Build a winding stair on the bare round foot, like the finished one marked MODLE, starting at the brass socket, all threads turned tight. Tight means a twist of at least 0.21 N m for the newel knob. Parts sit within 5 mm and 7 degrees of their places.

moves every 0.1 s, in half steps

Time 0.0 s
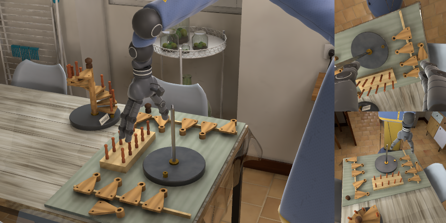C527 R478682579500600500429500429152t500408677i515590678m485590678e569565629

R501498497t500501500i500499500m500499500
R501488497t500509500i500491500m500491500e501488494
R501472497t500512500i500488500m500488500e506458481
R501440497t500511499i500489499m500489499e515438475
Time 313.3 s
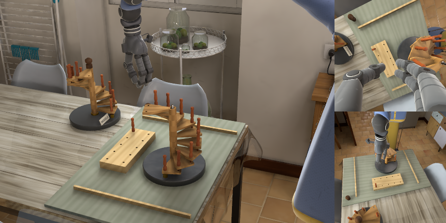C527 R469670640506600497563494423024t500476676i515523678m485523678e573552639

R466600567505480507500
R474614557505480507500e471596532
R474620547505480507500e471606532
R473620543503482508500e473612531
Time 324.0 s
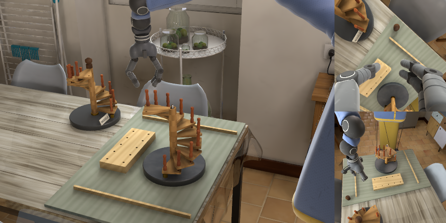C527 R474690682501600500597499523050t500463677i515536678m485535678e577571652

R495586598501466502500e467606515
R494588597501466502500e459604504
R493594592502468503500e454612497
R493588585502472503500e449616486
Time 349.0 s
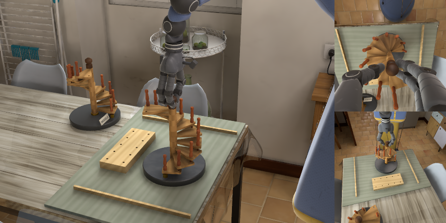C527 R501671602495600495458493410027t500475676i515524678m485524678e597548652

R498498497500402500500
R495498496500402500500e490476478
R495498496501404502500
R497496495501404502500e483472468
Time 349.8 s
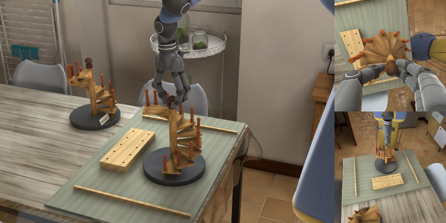C527 R500671602504600494584493446027t500475676i515524678m485524678e591535639

R500498493501398502500e480466453
R500498493501396502500
R502496492500394500500
R503496493500394500500e485466447
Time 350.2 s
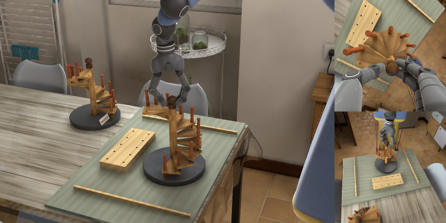C527 R500672601506600498599494509027t500475676i515524678m485524678e587528629

R503496493501396502500
R503496493501396502500
R505498494500394500500e493468454
R505498497500394500500
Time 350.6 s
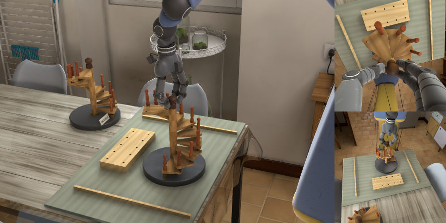C527 R500671600505600503557494582027t500475676i515524678m485524678e586520618

R505498497501394502500
R505496497501394502500
R505496497500392500500e504474461
R504496499500402500500e507488485
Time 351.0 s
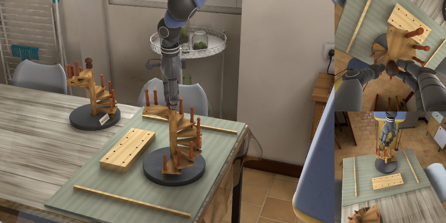C527 R501671600501600506483494598027t500475676i515524678m485524678e587513609

R503498498500420500500e510516536
R504498499500440500500e511532563
R501500502500462500500e508528548
R501498497500480500500
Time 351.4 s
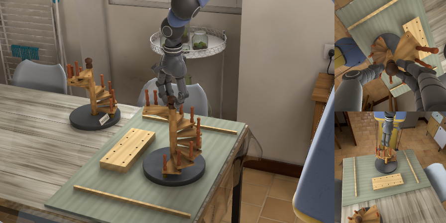C527 R502672601498600505441494581027t500475676i515524678m485524678e590516617

Re497508509
hold
R501498497
hold
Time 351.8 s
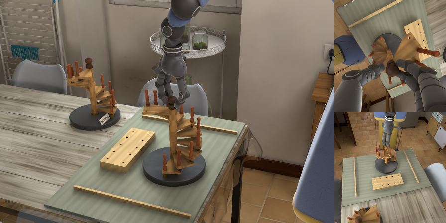C527 R502671600498600506439494579027t500475676i515524678m485524678e590517618

hold
hold
R501498497
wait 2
Rt500507500i500495500m500495500
Rt500509500
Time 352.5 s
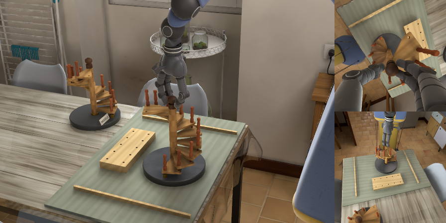C527 R502671600498600505439494579025t500476676i515523678m485523678e590517618

Rt500504500i500495500
Rt500499500i500495500m500495500
Ri500499500m500495500
Rt500502499i500498499m500499499
Rt500508498i500496498m500498499
Rt500510497i500494498m500496498
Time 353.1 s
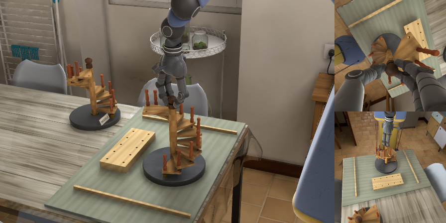C527 R502672600498600505439494579016t500480676i515519678m485518678e590517618

R501498497500508500500e497512514
R501498497500522500500i500493498m500495498e498528536
R498498497500544500500e494556565
R498498497500566500500e489558561
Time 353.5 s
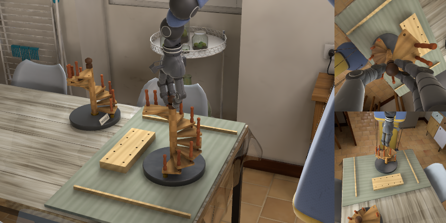C527 R501672600499600505458495591015t500481676i515519678m485518678e590522625

R498498497502586499500m500495498e484538530
R497498495502600499500t500509496i500492497m500494498
R495498496502606499500t500511496i500491497m500493498e484530519
R496498498500608500500
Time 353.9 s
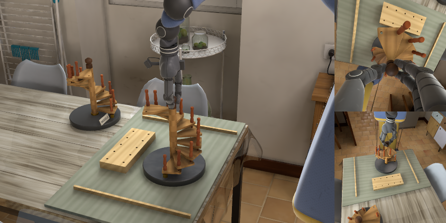C527 R501672600504600505529494595014t500481676i515518678m485517677e588529631

R496498498500606500500
R497498499500606500500e493538532
R497498499500608500500
R497498499500606500500
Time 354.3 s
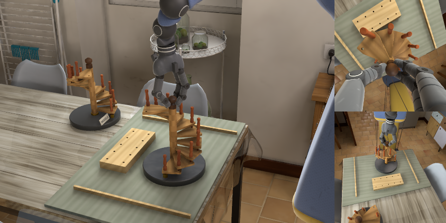C527 R500672600506600500588495548014t500481676i515518678m485517678e587537638

R498498501500604500500e502542535
R498498501499602498500
R499498503499602498500
R501500502500602500500e510538536
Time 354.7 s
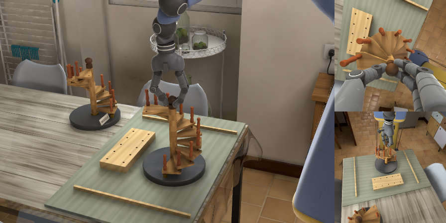C527 R500672601505600496597494475014t500481676i515518678m485517678e589545646

R501498502502604499500
R503498501500600500500
R503498501500600500500e517538535
R504498502500598500500
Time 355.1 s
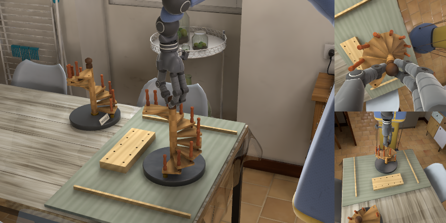C527 R500672602501600494555494417014t500482676i515518678m485517678e593552653

R504498499499600498500e515532529
R504500499500598500500
R506498498500598500500e513528523
R506498498500596500500
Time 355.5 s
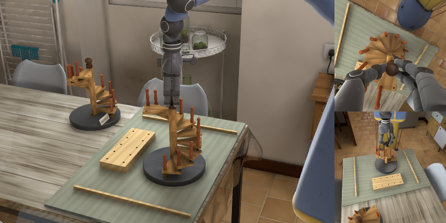C527 R501672602497600494487493401014t500482676i515519678m485517678e596558658

R505498497500596500500e506524515
R504498495500594500500
R504498495500594500500e501518509
R504500495500596500500
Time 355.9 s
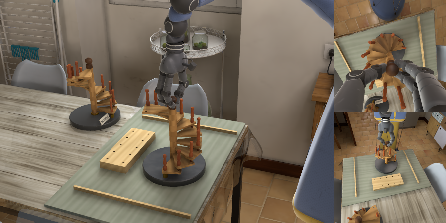C527 R501672602494600496433493426014t500482676i515519678m485517678e597562660

R503498493500594500500e493514505
R503498493500592500500
R503500493500594500500
R503498493500588500500e489490488
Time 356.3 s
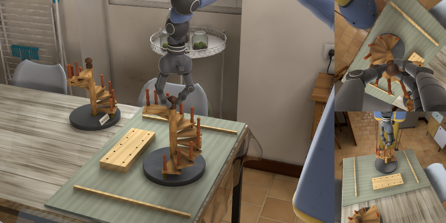C527 R502672601493600501400493493014t500482676i515519678m485517678e595565661

R500498493500578500500e493448468
R501498494502560499500e496434462
R499498496500538500500e499456474
R501498497500520500500
